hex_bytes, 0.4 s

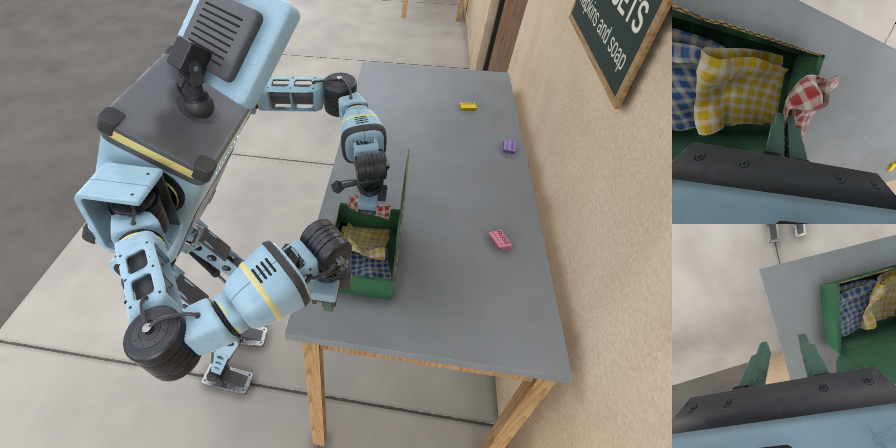R -13 785 558, 3 98 18, 17 -18 97, 40. L 91 867 913, 5 95 30, 16 -30 94, 2. Base. Camera 973, 0 71 70, 100 0 0

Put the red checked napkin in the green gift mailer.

800800800800800800A207FC6797C37397F1812FFF800800800
